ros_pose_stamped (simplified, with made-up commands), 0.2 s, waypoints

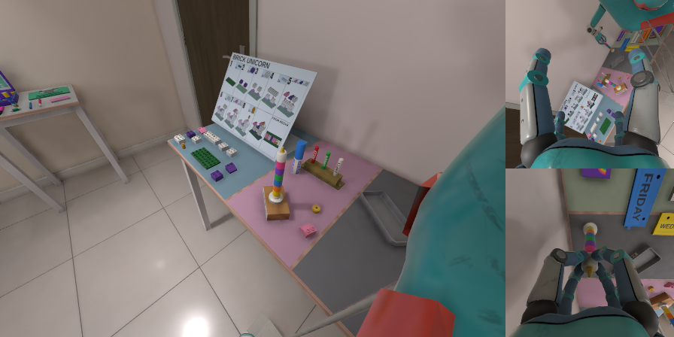R -41 -696 163, 1 -2 -100, 71 70 0, 16, tips 0 -12 121, 12 0 121, 0 17 122, -17 0 122. L 402 49 557, -41 -87 -27, -88 46 -12, 126, tips 0 73 123, 73 0 123, 0 -73 123, -73 0 123. Base. Head -42 42. Camera 138 -53 456, 55 -50 -67, -67 -74 0
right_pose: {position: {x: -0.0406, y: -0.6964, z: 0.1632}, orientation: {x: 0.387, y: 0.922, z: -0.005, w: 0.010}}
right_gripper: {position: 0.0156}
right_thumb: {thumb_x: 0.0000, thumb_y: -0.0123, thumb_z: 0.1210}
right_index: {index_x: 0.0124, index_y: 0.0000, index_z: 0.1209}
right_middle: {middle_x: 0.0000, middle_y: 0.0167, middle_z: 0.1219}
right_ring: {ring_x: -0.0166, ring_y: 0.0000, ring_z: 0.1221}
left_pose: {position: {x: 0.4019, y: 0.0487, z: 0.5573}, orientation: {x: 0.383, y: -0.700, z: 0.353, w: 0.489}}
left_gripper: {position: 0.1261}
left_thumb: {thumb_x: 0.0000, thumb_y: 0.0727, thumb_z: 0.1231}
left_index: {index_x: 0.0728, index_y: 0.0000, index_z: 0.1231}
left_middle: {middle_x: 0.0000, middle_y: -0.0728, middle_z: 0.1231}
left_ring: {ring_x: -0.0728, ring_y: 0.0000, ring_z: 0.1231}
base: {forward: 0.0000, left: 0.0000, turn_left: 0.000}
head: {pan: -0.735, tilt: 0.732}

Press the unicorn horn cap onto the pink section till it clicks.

right_pose: {position: {x: -0.0417, y: -0.6960, z: 0.1586}, orientation: {x: 0.389, y: 0.921, z: 0.000, w: 0.006}}
right_gripper: {position: 0.0189}
right_thumb: {thumb_x: 0.0000, thumb_y: -0.0149, thumb_z: 0.1212}
right_index: {index_x: 0.0149, index_y: 0.0000, index_z: 0.1213}
right_middle: {middle_x: 0.0000, middle_y: 0.0190, middle_z: 0.1222}
right_ring: {ring_x: -0.0190, ring_y: 0.0000, ring_z: 0.1223}
left_pose: {position: {x: 0.4024, y: 0.0456, z: 0.5577}, orientation: {x: 0.383, y: -0.701, z: 0.352, w: 0.488}}
base: {forward: 0.0006, left: 0.0000, turn_left: 0.000}
head: {pan: -0.732, tilt: 0.728}
